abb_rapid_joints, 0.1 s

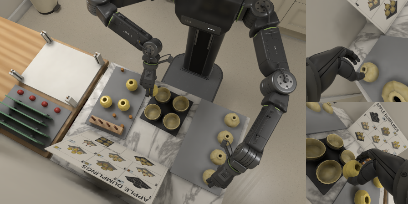R joints 106 41 -112 126 56 -66 83, 477 -87 118, 0 -1 -100, 98 20 0, 50, tips 13 8 105, 20 71 106, 5 71 105, -9 35 47, -18 35 43. L joints 81 37 -80 48 89 -52 -12, 711 306 85, 0 0 -100, -94 34 0, 33, tips 12 -16 105, 20 -62 105, 5 -62 105, -8 -34 56, -18 -33 51. Torso joints 653. Base. Camera 839 145 1017, -31 -20 -93, -44 90 -5
T_ROB_R: MoveAbsJ [106.3,41.3,-111.5,125.8,55.5,-65.8,83.3], vmax, fine, tool0;
T_ROB_R: g_MoveTo 50.2;
T_ROB_R: Set_thumb [13.1,8.5,104.6];
T_ROB_R: Set_index [19.6,71.5,105.8];
T_ROB_R: Set_middle [5.1,71.1,105.2];
T_ROB_R: Set_ring [-8.6,35.2,47.1];
T_ROB_R: Set_little [-18.1,34.6,42.7];
T_ROB_L: MoveAbsJ [80.6,37.0,-79.5,47.6,88.5,-52.1,-12.3], vmax, fine, tool0;
T_ROB_L: g_MoveTo 33.3;
T_ROB_L: Set_thumb [12.5,-16.2,104.7];
T_ROB_L: Set_index [19.8,-62.2,105.0];
T_ROB_L: Set_middle [5.1,-62.0,105.1];
T_ROB_L: Set_ring [-8.2,-34.3,55.6];
T_ROB_L: Set_little [-18.0,-32.7,50.6];
Set_torso [653.3];
Set_base [0.0,0.0,0.0];

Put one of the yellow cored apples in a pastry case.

T_ROB_R: MoveAbsJ [104.7,29.8,-108.9,122.2,56.1,-67.3,87.5], vmax, fine, tool0;
T_ROB_R: g_MoveTo 35.4;
T_ROB_R: Set_thumb [13.3,19.0,104.1];
T_ROB_R: Set_index [19.4,66.7,105.7];
T_ROB_R: Set_middle [5.2,63.7,104.2];
T_ROB_R: Set_ring [-8.4,35.0,47.2];
T_ROB_R: Set_little [-17.8,34.7,42.6];
T_ROB_L: MoveAbsJ [80.6,37.1,-79.5,47.6,88.6,-52.1,-12.3], vmax, fine, tool0;
T_ROB_L: g_MoveTo 33.1;
T_ROB_L: Set_thumb [12.4,-16.5,104.2];
T_ROB_L: Set_index [20.1,-62.0,104.9];
T_ROB_L: Set_middle [5.5,-62.0,105.3];
T_ROB_L: Set_ring [-8.2,-34.1,55.1];
T_ROB_L: Set_little [-18.1,-32.7,50.6];
Set_base [0.0,-0.1,0.0];
